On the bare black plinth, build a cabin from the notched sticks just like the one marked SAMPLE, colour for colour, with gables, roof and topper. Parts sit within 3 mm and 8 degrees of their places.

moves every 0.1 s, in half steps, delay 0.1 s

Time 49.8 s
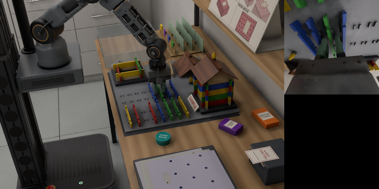C532 R501720597500600500402500479022e445610616

hold
hold
hold
hold
hold
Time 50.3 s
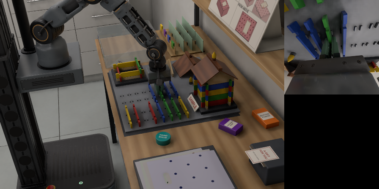C532 R501721597500600500402500479005e445610616

hold
R500492500
R500480500
R499456502
R494436503
R481426515
R461428531
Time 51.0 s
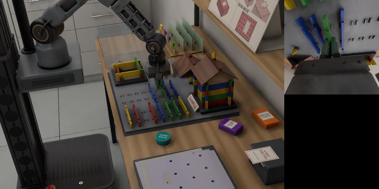C532 R501710597500600500402500479005e439602618

R436450552
R416476569
R404492578
R400498583
R399500585
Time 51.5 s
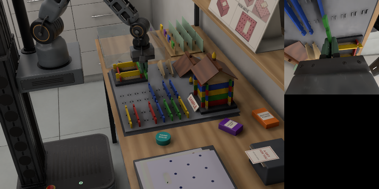C532 R481701614500600499402500479005e423587629

R401504581
R409512574
R424518562502502501500
R451520542
R475520521
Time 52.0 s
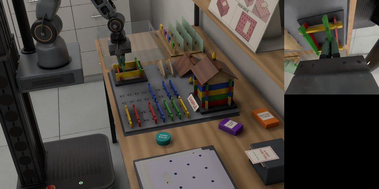C532 R458703633500600500402500480005e412582636

R492516507
R496510503
hold
R500502500
hold
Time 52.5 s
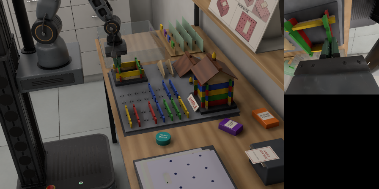C532 R456706635500600500402500480005e414582636

hold
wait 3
R500504500
R500508500
R500510500
R501508498
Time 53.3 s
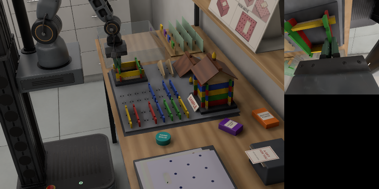C532 R456708635500600500402500480005e415583636

R501508498
R500510500
R500510500
R500510500
R500508500
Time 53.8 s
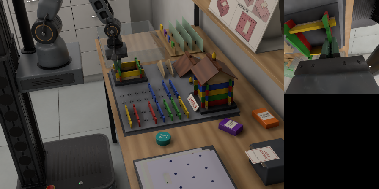C532 R456710635500600500402500480005e418584636

R500506500
hold
hold
R500502500500500500517
hold
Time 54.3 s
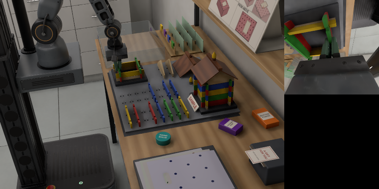C532 R456711635500600500402500480005e419585636

hold
hold
hold
hold
hold
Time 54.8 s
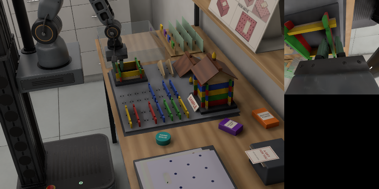C532 R456711635500600500402500480022e419585636

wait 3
R500490500
R500480500
R505466496
R515460485
R538470461
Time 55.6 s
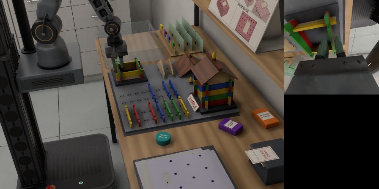C532 R457705633500600500402500480022e413582636

R560486437
R580498418
R590500407
R594502403
R593508404
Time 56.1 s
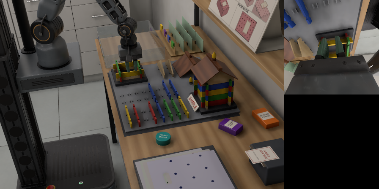C532 R478703612500600501402500480022e424589626

R584524413
R570536426
R547534450
R525524475
R509516491
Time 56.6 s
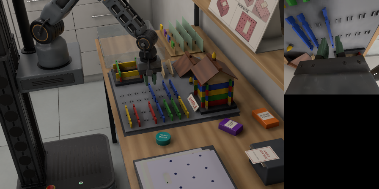C532 R493710595500600501402500480022e437600617

R504510497
R500506500
hold
hold
R500502500
hold
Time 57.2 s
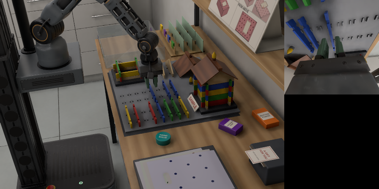C532 R493712595500600500402500480022e438601616

hold
hold
R502508501
R502518501500498500500
R501528503
R500532500
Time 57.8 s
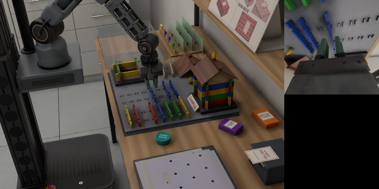C532 R494715595500600500402500479022e439603616

R500530500
R500524500500500500478
R500514500
R500508500
hold
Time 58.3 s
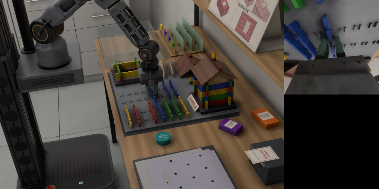C532 R494721595500600500402500479022e442606615

hold
hold
hold
hold
R500492500
R500480500
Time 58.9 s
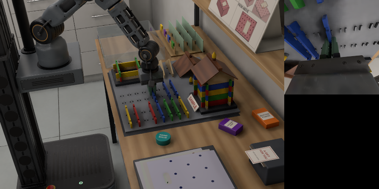C532 R494721595500600500402500479005e442606615

R499456502500502500500
R495436509500508500500
R486426527500522500500
R474430545500538500500
R463450566502556501500
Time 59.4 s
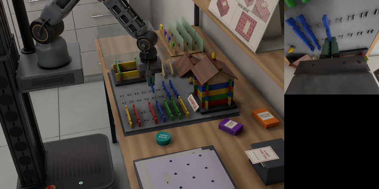C532 R492706599501600500400501491005e433595620

R455476580502568501500
R452492590502574501500
R452498592502576501500
R450500591502576501500
R450502591502578501500
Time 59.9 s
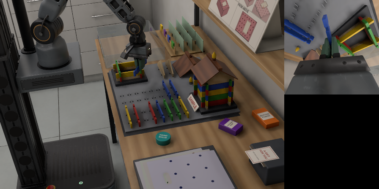C532 R480701621500600500415501553005e423587632

R451502589502578501500
R452500588502574501500
R458500580502566501500
R465502567502556501500
R476506546502538501500
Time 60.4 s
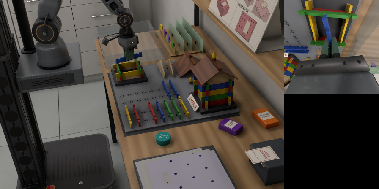C532 R468701644500600499466501594005e416583640

R488510523502520501500
R495510509
R499508502
R500504500
hold
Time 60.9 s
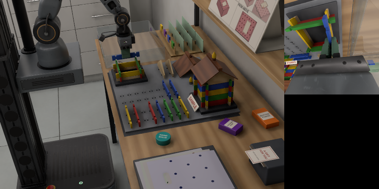C532 R465703649500600500479500598005e417584642

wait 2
R502502501
hold
R500500500
hold
R500500500500502500500
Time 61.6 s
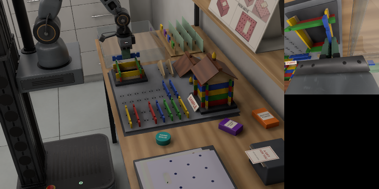C532 R465703649500600500479500598005e417584642

R500500500
hold
hold
R500504500
R498508499
R499510497
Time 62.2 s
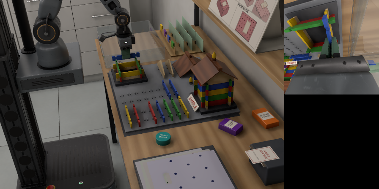C532 R465704649500600500480500598005e418584642

R499510497
R500508500
R500508500
R500510500
R500510500
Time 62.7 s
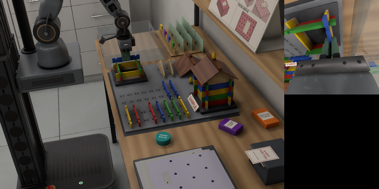C532 R465706648500600500480500598005e420585642

R500506500
R500504500
hold
hold
R500500500500500500517
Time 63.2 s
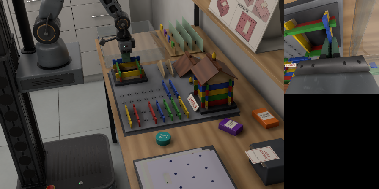C532 R465708648500600500480500598005e421586642

hold
hold
hold
hold
hold
hold
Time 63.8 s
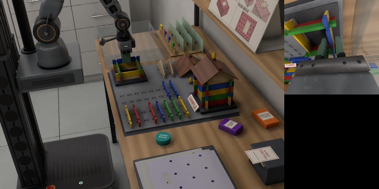C532 R465708648500600500480500598022e421586642

hold
R500490500
R500480500
R505466496500496500500
R512458486500488500500
R528470468500472500500
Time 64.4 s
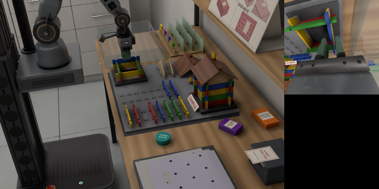C532 R466701647500600500476500597022e416583641

R545488449500454500500
R560498432500440500500
R570498424498430499500
R571500420498428499500
R571500420498426499500
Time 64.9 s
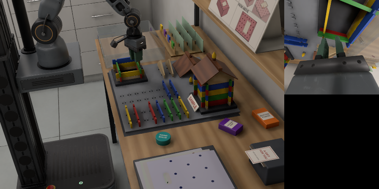C532 R482700629500600500429500570022e424588634

R572500418498426499500
R574502419498426499500
R573512421498428499500
R571524422498428499500
R564540430498434499500
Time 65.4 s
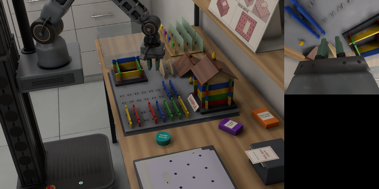C532 R501702608500600500400500509022e437598624

R555550439498444499500
R537542461498464499500
R519526481501482498500
R507514495501492498500
R503510499
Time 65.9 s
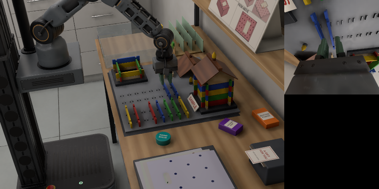C532 R509711598500600501402500479022e445609618

R500506500
R500504500
hold
hold
hold
R500508500
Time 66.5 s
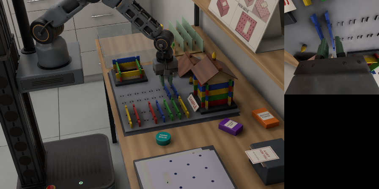C532 R509712598500600500402500479022e445610618

R500518500500502500500
R500528500
R500532500
R500532500
R500526500498500499478
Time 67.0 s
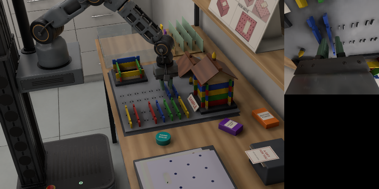C532 R509719598500600500402500480022e448613617

R500516500
R500508500500500500500
hold
hold
hold
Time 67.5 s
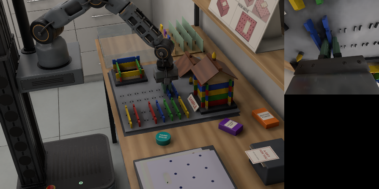C532 R509721598500600500402500480006e449615617

hold
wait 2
R500492500
R499482502
R496456503500502500500
R494434503500506500500
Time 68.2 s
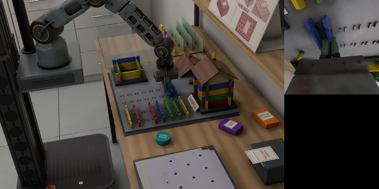C532 R509718598500600500402500480005e447612618

R482424513500522500500
R466430523502538501500
R451450533502554501500
R439472543501568503500
R435490547501576503500
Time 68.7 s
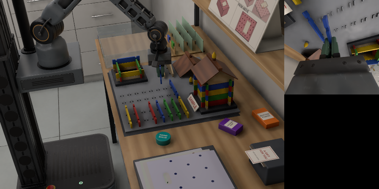C532 R501702604501600500401501514005e435597623

R435498547500576500500
R433500546500576500500
R433500546502576501500
R434500544502576501500
R434500544502574501500
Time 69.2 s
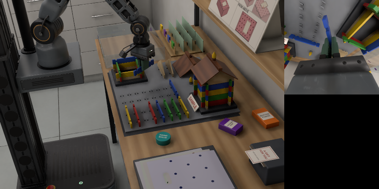C532 R485701616500600500429501570005e427590628

R440500541502568501500
R450502535502558501500
R468506522502536501500
R483510511500520500500
R495510504
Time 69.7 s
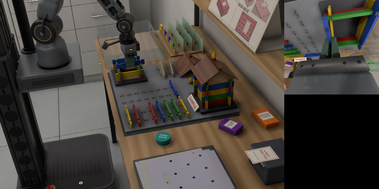C532 R470702626500600500478500598005e418585632

R499508502
R500506500
hold
hold
hold
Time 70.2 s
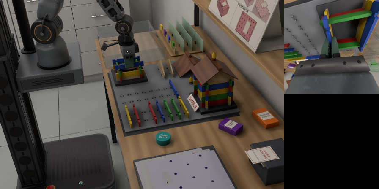C532 R470703626500600500480500598005e419585632

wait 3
R500502500
R501506498
R501510498
R500510500
R500510500
R500510500
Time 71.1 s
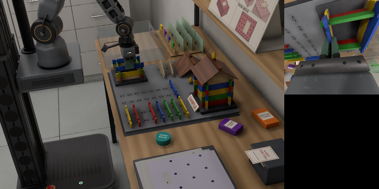C532 R470706626500600500480500598005e421586632

R500510500
R500510500
R500508500
R500506500
hold
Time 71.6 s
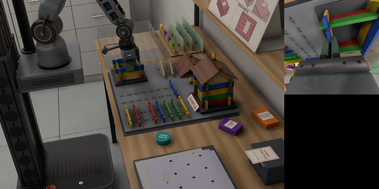C532 R470708626500600500480500598005e423587632

R500502500
hold
hold
R500502500500500500517
hold
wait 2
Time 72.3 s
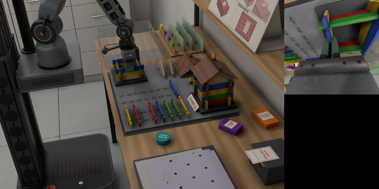C532 R470708626500600500480500598013e423587632

hold
hold
hold
hold
R500490500
R501478498
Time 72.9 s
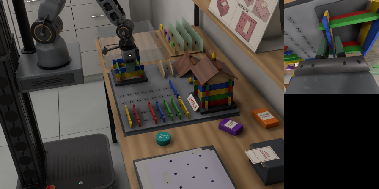C532 R470708626500600500480500598022e423587632

R499466493500496500500
R499460481500488500500
R501470455500472500500
R503486425500454500500
R503498400499440502500
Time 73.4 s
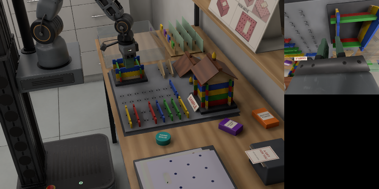C532 R470700616500600500460500592022e417584629

R501500387500432500500
R499500382498428499500
R502500381497426501500
R502500381497426501500
R502502381498426499500
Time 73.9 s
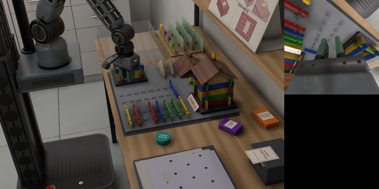C532 R470700585500600501412500548022e420588615

R500512380498426499500
R502524381497428501500
R502540393497434501500
R501548412498444499500
R499540441498464499500
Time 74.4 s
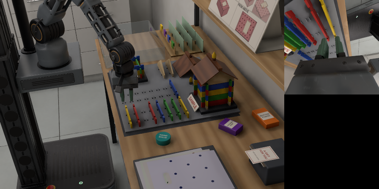C532 R470707556500600501401500488022e424599599

R501526469497482501500
R501516489497492501500
R501510498
R500506500
hold
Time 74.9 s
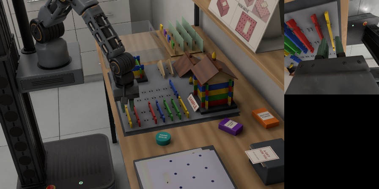C532 R470712552500600500402500479022e426603596

hold
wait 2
R502510501
R502520501
R501528503
R499532502
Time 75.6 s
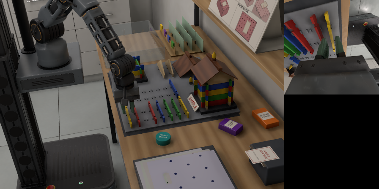C532 R470715553500600500402500479022e427605595

R500530500500502500500
R500526500500502500478
R500516500
R500508500
hold
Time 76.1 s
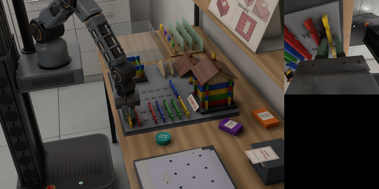C532 R470721553500600500402500480022e429608593

R500500500
hold
hold
hold
hold
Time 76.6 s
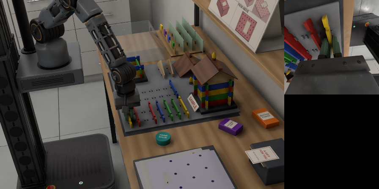C532 R470721553500600500402500480006e429608593

hold
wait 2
R500492500
R500482500
R500458504
R501434512
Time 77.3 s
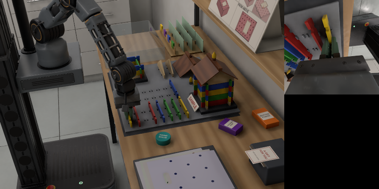C532 R470718553500600500402500480005e428605594

R504416536
R506418562
R508438592
R510460614
R512482624
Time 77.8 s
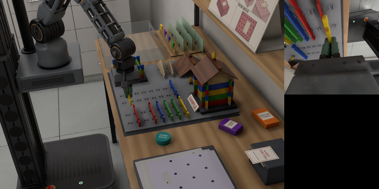C532 R471699568500600499402500480005e421592610

R511496625
R511502625
R513500626503498499500
R513500626
R513502626
